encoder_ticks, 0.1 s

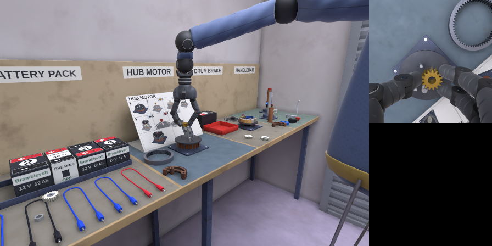R joints 103 -5 -112 76 -70 18 108, 790 234 151, 1 1 -100, 44 90 1, 23, tips 0 -24 176, 15 22 178, -15 21 178. Torso joints 715. Base. Camera -86 535 386, 92 -31 -25, -33 -95 -2
3220,1988,773,2909,1253,2249,3273,23,0,-24,176,15,22,178,-15,21,178,715,0,0,2048

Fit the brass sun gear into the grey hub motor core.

3219,2003,775,2890,1239,2249,3332,8,0,-14,173,15,14,176,-15,14,176,715,0,0,2048
